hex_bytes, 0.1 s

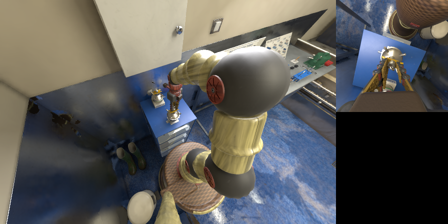R 43 670 451, 0 100 -1, -67 0 -75, 25. Camera 854, 0 85 53, 100 0 0

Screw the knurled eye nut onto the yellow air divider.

804806803800803903B23
